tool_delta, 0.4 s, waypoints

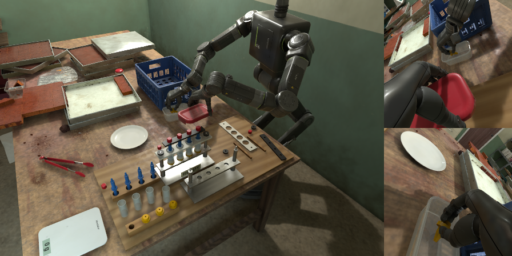R -109 820 1220, -15 99 3, -96 -14 -23, 11, tips 16 34 124, 23 57 125, 7 62 126, -10 42 58, -22 41 52. L 55 669 994, 6 100 6, 65 0 -76, 94, tips 15 7 125, 21 -102 125, 4 -101 126, -13 -100 122, -27 -98 106. Base. Camera 886, 0 62 78, 100 -1 0

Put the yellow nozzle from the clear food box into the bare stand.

R499484443499501490489t499502499i500502500m500496498r499501500l500500500 L500500500500500500485t500454500i498527503m500513501r500508501 B500500500
